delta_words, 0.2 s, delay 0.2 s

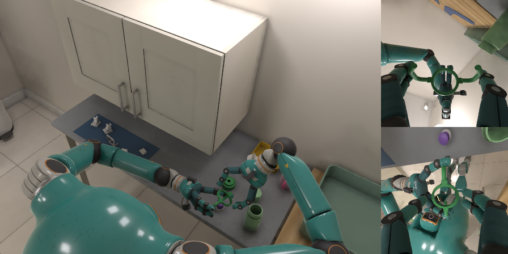R 150 850 567, -58 80 -12, 61 34 -71, 68, tips 0 -43 145, 12 42 147, -12 42 147. L 122 888 556, 82 -15 -55, 55 45 70, 123, tips 0 74 146, 12 -65 147, -12 -67 147. Base. Camera 1063, 2 70 72, 100 -3 0

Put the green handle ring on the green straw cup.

R left 9 down 12 near 2 tipaway 0 close 15t500508500i500492500m500492500 L right 0 close 15t500488504i500509502m500512503 B500500500
